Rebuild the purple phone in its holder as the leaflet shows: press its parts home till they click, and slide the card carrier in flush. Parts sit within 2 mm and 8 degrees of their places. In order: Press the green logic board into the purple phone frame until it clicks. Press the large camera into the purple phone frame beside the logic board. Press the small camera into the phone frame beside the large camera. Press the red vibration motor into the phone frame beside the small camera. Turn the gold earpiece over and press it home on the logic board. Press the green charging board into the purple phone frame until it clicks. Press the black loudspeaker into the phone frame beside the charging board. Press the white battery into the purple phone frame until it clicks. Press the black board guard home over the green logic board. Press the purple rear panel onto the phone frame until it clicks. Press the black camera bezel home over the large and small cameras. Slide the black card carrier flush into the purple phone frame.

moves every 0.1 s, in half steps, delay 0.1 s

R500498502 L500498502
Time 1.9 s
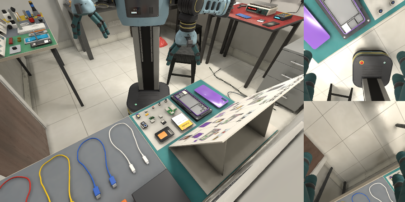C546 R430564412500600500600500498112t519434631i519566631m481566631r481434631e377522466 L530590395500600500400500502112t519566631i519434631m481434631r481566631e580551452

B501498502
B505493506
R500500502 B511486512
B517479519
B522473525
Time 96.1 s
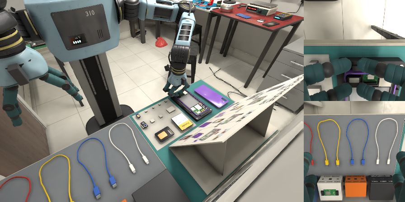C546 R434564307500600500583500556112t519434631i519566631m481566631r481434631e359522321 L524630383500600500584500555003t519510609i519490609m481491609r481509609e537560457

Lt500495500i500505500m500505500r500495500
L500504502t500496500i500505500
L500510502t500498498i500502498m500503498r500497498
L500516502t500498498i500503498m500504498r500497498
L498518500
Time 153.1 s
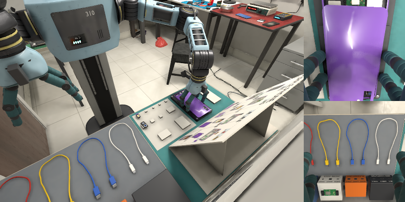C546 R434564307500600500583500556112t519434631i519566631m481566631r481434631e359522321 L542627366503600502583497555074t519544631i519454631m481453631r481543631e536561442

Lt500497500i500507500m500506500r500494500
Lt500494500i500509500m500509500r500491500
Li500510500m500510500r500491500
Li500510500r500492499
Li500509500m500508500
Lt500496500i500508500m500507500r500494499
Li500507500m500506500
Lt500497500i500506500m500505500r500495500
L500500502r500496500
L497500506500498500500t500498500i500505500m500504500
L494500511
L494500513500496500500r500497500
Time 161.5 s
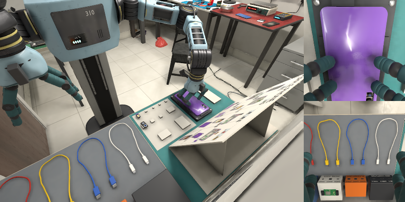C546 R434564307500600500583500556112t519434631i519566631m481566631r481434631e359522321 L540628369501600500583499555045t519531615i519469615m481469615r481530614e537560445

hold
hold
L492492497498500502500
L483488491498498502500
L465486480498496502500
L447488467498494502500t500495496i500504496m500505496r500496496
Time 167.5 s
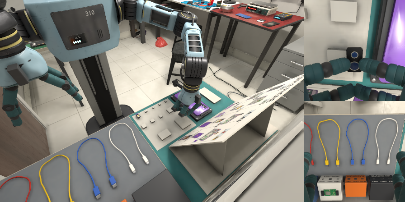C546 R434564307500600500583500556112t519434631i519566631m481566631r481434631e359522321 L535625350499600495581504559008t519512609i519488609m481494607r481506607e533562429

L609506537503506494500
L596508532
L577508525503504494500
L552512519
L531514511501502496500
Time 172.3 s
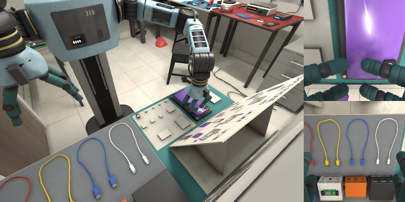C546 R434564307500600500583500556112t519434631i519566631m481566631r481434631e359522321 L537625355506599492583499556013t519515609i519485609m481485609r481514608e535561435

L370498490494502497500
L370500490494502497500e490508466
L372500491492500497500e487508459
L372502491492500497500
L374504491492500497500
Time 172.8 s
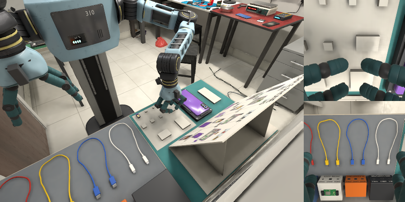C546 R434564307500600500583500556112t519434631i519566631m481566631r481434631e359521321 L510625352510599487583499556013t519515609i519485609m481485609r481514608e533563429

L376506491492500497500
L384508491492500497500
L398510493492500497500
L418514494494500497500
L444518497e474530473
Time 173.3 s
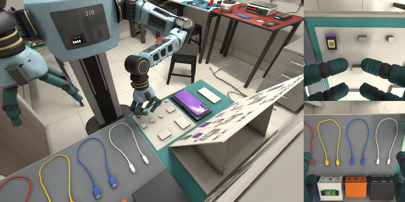C546 R434564307500600500583500556112t519434631i519566631m481566631r481434631e359521321 L485627350513598482583499556013t519515609i519485609m481485609r481514608e527568417

L468518499496502499500e482530489
L486514502e490524498
hold
hold
hold
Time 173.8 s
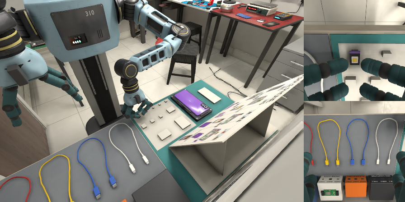C546 R434564307500600500583500556112t519434631i519566631m481566631r481434631e359522321 L480630349514597480583500555013t519515609i519485609m481485609r481514608e524572416

hold
L500506502
L502514500
L502516500
L502516502
L500512502
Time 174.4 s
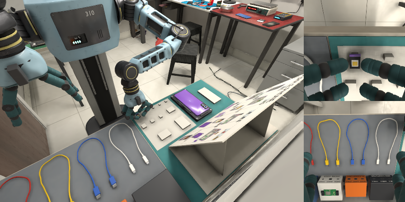C546 R434564307500600500583500556112t519434631i519566631m481566631r481434631e359522321 L480632349513597480583500555013t519515609i519485609m481485609r481514608e524573416

L500508502
L500504502
hold
L500500502
Lt500496500i500505500m500505500r500496500
hold
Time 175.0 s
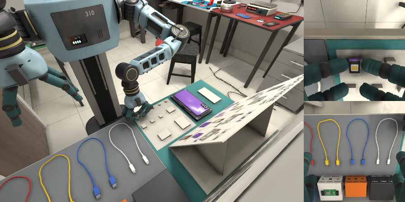C546 R434564307500600500583500556112t519434631i519566631m481566631r481434631e359522321 L480634349513597480583500555013t519515609i519485609m481485609r481514609e524574416

Lt500495500r500496500
Lt500495500i500505500m500505500r500496500
Lt500501500i500500501m500505500r500496500
Li500499500r500496500
Lm500504501r500496501
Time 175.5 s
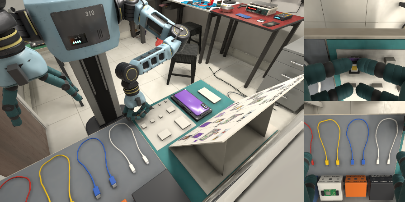C546 R434564307500600500583500556112t519434631i519566631m481566631r481434631e359522321 L480633349513597480583500555004t519511609i519490609m481493609r481508609e524574416

Lt500498500i500502499m500501499r500500499
Lt500496498i500505497m500503497r500497497
Lt500495497i500507496m500505495r500495495
Lt500497498i500506497m500504497r500496497
hold
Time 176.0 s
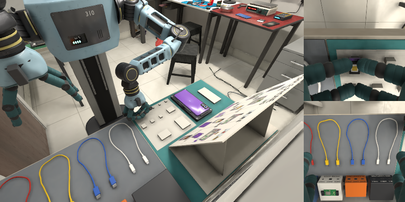C546 R434564307500600500583500556112t519434631i519566631m481566631r481434631e359522321 L480634349513597480583500555004t519510609i519490609m481494608r481507608e524574416

hold
L500492502t500496498
L504484503i500506496
L514474511m500504497
L531468523502500500500i500507495r500496497
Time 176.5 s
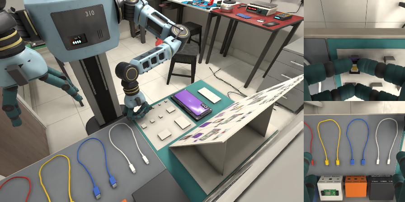C546 R434564307500600500583500556112t519434631i519566631m481566631r481434631e359522321 L480632349513597480583500555004t519510609i519490609m481494608r481507608e525573417

L554468544504500503500
L573472561
L591478574504498503500t500495497i500508495m500505497r500495497
L602484582506500503500
L607490585506500503500i500508494m500505496e535460619
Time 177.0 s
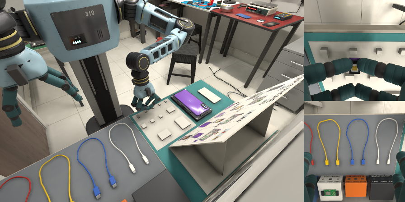C546 R434564307500600500583500556112t519434631i519566631m481566631r481434631e359522321 L493626360512598481583501555004t519510609i519490609m481495608r481506607e533568434

L609494585506500503500
L609498585506500503500
L609502587
L607506585506500501500
L602510580506500501500
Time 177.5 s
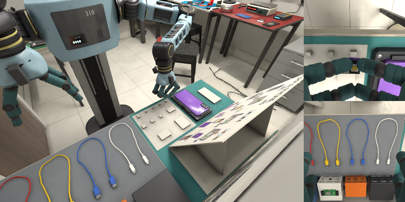C546 R434564307500600500583500556112t519434631i519566631m481566631r481434631e359522321 L517626378509598484583501555004t519510609i519490610m481495608r481506608e536559460

L588514570506500503500
L570520556
L543524536
L519526517
L505520507
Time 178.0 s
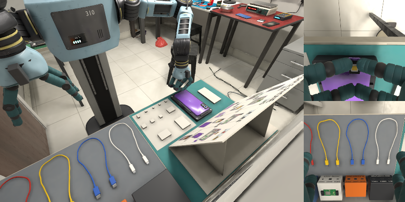C546 R434564307500600500583500556112t519434631i519566631m481566631r481434631e360522321 L532630390507599487584501555004t519510609i519490610m481495608r481506608e534556471

L500510502
hold
hold
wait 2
L498498500502500500500
hold
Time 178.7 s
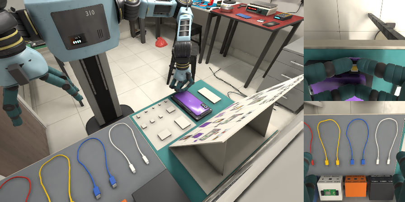C546 R434564307500600500583500556112t519434631i519566631m481566631r481434631e360522321 L533632390508599487583501555004t519510609i519490610m481495608r481506608e534556471

hold
hold
L500498498495500503500
L503498494493500505500
L503498494495500505500
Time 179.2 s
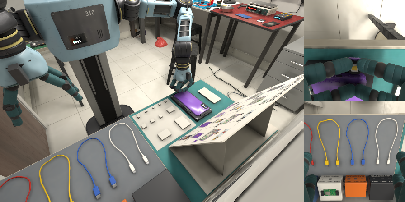C546 R434564307500600500583500556112t519434631i519566631m481566631r481434631e360522321 L533632390507599487583502555004t519510609i519490610m481495608r481506608e534556471

L503500496497500504500
L500500498
L500500498
hold
L500500498i500509493
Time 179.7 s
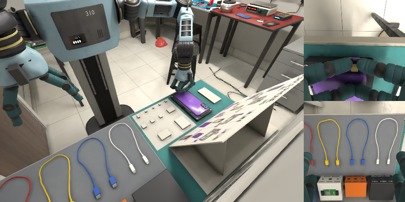C546 R434564307500600500583500556112t519434631i519566631m481566631r481434631e360522321 L534632389504599485583504555004t519510609i519490610m481495608r481506608e534556471

L503500494
L506500489
L508498487
L508498487
L504498490
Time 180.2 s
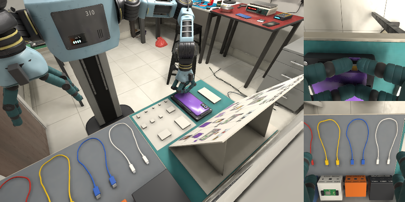C546 R434564307500600500583500556112t519434631i519566631m481566631r481434631e360522321 L535632387504599485583504555004t519510609i519490609m481495608r481506608e535557469

hold
hold
hold
Lt500497498i500507494m500504497r500496497
Lt500499499i500502498m500501499r500499499
Lt500501500i500499500m500499500r500501500
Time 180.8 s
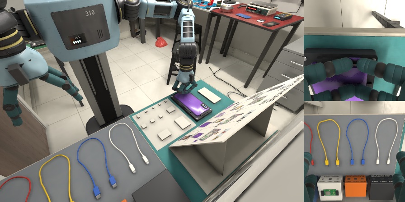C546 R434564307500600500583500556112t519434631i519566631m481566631r481434631e359522321 L535632386504599485583504555004t519510609i519490609m481495608r481506608e535557468

Lt500503500i500496500m500497500r500503500
Lr500503500
Lt500501500m500495500r500504500
Li500499500r500503501
L495498507
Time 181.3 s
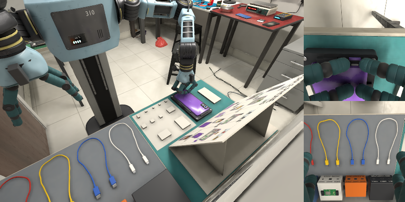C546 R434564307500600500583500556112t519434631i519566631m481566631r481434631e360522321 L535632386504599485583504555010t519513609i519487609m481490608r481510608e535557468

L492500513r500502501
L489500516
L489500516r500502501
L492500513
L495500507
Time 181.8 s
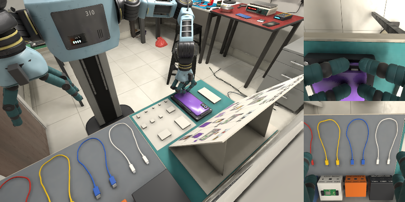C546 R434564307500600500583500556112t519434631i519566631m481566631r481434631e360522321 L534632388505599485583504555010t519512609i519487609m481488608r481512608e534557471

hold
Lr500502501
Lt500495500i500505500m500504501r500496501
hold
Lt500495500i500505500m500504501
Lt500495500i500505500m500505500r500496501
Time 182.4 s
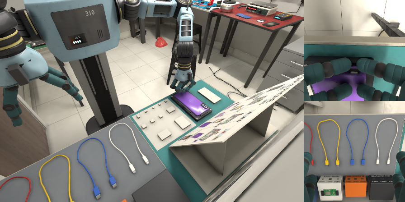C546 R434564307500600500583500556112t519434631i519566631m481566631r481434631e360522321 L533632389505599485583504555002t519508609i519490609m481491609r481509608e534556471

L500502500495500493500i500505500r500496501
L500504500487498482500t500499499i500503498m500502499r500498499
L501504496484498477500t500498498i500503497m500503498r500497498
L503502492i500503497
L506500487493500493500i500503498m500503499r500497499
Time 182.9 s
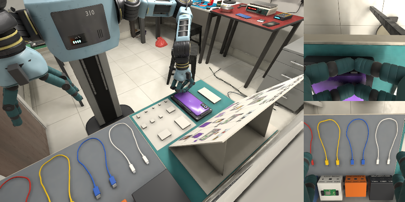C546 R434564307500600500583500556112t519434631i519566631m481566631r481434631e360522321 L534632388514597479583500556000t519506609i519493609m481494608r481507608e533556473

L509500485t500498499
L508500487t500497498i500505497m500505498r500495498
L508500489t500495497i500508495m500507495r500493495
L506500491i500507496m500506496r500494496
Li500507495m500506495r500494495
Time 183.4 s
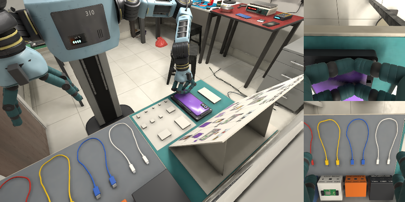C546 R434564307500600500583500556112t519434631i519566631m481566631r481434631e360522321 L536632386515596477583500555000t519505609i519494609m481495609r481506609e534557471

L500498500m500507495r500493495
L497498506
L495496507
hold
L495498505t500497498i500505497m500505497r500496497
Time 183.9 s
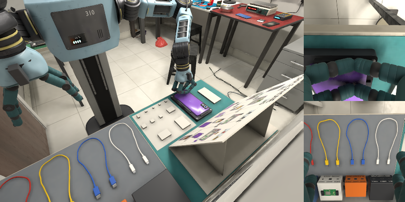C546 R434564307500600500583500556112t519434631i519566631m481566631r481434631e360522321 L535632386515596477583500555000t519505609i519494609m481495609r481506608e534557472

Li500504497m500504497
Li500505497m500505497
Li500506496m500505496r500495496
Lt500496497i500507495m500506496r500494496
Lm500507495r500493495
L498496502
L498490502t500498499i500503498m500502498r500498498
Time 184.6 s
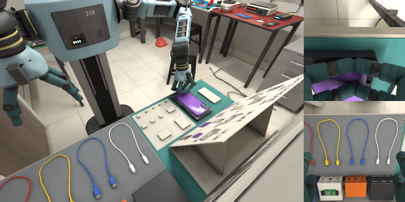C546 R434564307500600500583500556112t519434631i519566631m481566631r481434631e360522321 L535632386515596477583500555000t519505609i519494609m481495609r481506608e534556472

L498486502t500499500i500502499m500501499r500499499
L498486502502500500500t500500499
L498486502t500502502i500499502m500498502r500501502
L498484502t500516514i500485513m500484514r500515514
L495482503502500502500t500533520i500466520m500466521r500534521
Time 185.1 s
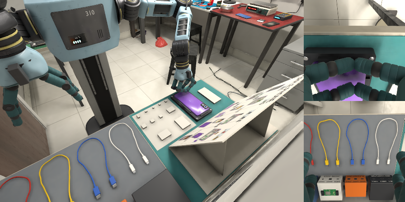C546 R434564307500600500583500556112t519434631i519566631m481566631r481434631e360522321 L535629387515596478583500555003t519510614i519491613m481491613r481509612e533556472

L495482505t500540518i500464518m500464518r500536518
L493480505504500503500i500471510m500471510r500529510
L489482502t500514502i500468506m500482503r500517503
L490480500504500501500i500468502m500492501r500508501
L491474503504500501500t500500499i500486500r500503500
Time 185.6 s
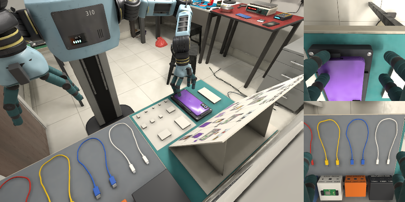C546 R434564307500600500583500556112t519434631i519566631m481566631r481434631e360522321 L534625387513597480583500555083t519549631i519450631m481452631r481547631e533555473

L493472507504500503500t500499500i500500499
L492470509504500503500i500506500
L493470507504500503500i500506500
L493468507
L493470507504500503500
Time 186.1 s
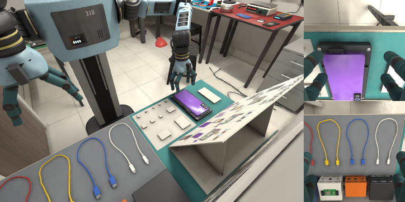C546 R434564307500600500583500556112t519434631i519566631m481566631r481434631e360522321 L533619389512598482583500555081t519548631i519451631m481452631r481548631e533553474

L493472507
L493472505
L493474505502500500500
L493476505502500500500
L493478505
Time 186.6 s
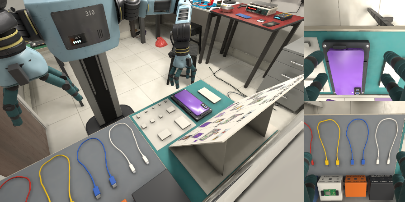C546 R434564307500600500583500556112t519434631i519566631m481566631r481434631e360522321 L531613390511598484583500555080t519548631i519451631m481452631r481548631e533552475

L493480505502500502500
L495482503
L495484503502500502500
L495486503502500500500
L495488503
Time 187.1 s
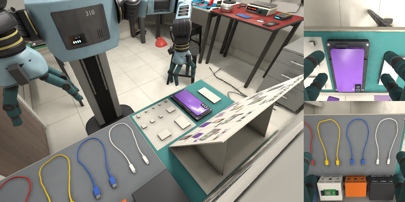C546 R434564307500600500583500556112t519434631i519566631m481566631r481434631e360522321 L531610390510598485583500555080t519548631i519451631m481452631r481548631e533551475

L495488503
hold
L497492504
hold
L498496502
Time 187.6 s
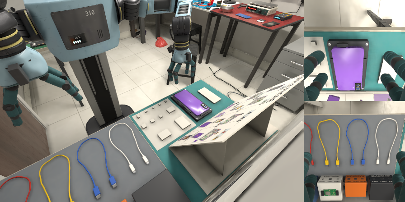C546 R434564307500600500583500556112t519434631i519566631m481566631r481434631e360522321 L530608391510598485583500555080t519548631i519451631m481452631r481548631e533551475

hold
hold
hold
hold
hold
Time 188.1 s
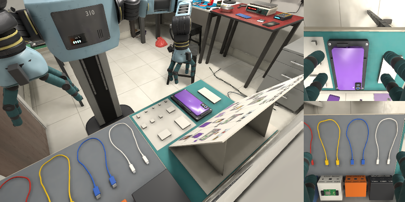C546 R434564307500600500583500556112t519434631i519566631m481566631r481434631e360522321 L530608391510598485583500555080t519548631i519451631m481452631r481548631e533551475

hold
hold
hold
hold
hold
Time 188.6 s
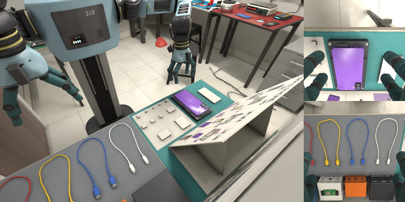C546 R434564307500600500583500556112t519434631i519566631m481566631r481434631e360522321 L530608391510598485583500555080t519548631i519451631m481452631r481548631e533551475

done
